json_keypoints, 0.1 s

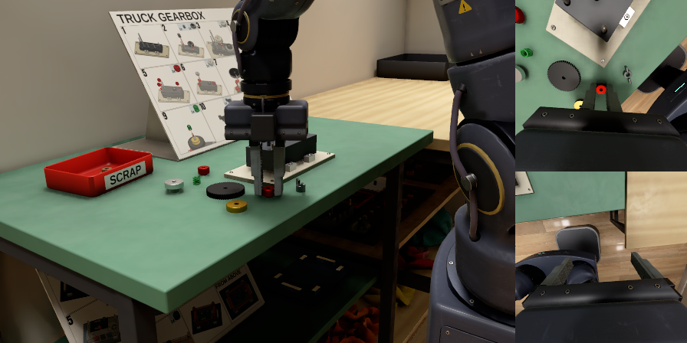R 266 -276 217, 0 0 -100, 0 -100 0, 110. L 400 158 19, 0 0 -100, -87 -50 0, 17. Camera -22 703 263, 60 -74 -31, -78 -62 -3
{"right": {"points": [266.5, -276.4, 337.5, 266.2, -211.3, 217.5, 266.3, -341.3, 217.5]}, "left": {"points": [399.7, 157.8, 138.5, 383.3, 148.6, 18.6, 415.8, 167.1, 18.5]}}

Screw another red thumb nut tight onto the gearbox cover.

{"right": {"points": [266.4, -276.5, 337.5, 266.3, -211.5, 217.5, 266.3, -341.5, 217.5]}, "left": {"points": [403.0, 152.7, 159.9, 389.8, 145.0, 39.9, 416.4, 160.2, 39.9]}}
